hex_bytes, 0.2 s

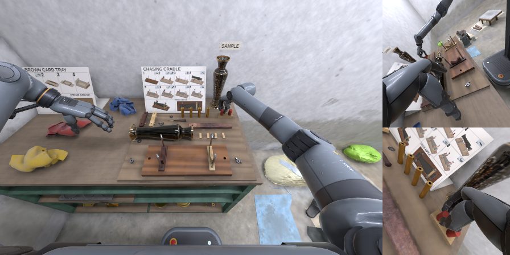R 204 524 639, 0 100 1, -42 -1 91, 13, tips 17 31 123, 25 62 124, 6 60 126, -13 42 57. L -377 363 328, 1 100 -1, -99 1 -17, 96, tips 17 13 122, 29 -106 123, 6 -107 125, -18 -107 121. Base. Head 0 47. Camera 599, 0 73 68, 100 0 0

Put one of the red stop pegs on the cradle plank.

8197F66E38067EA805FFF7FB7E480B80080080080080C8067FE8107F3800800800800800800000800800800800800800800800800800800800800800800800800
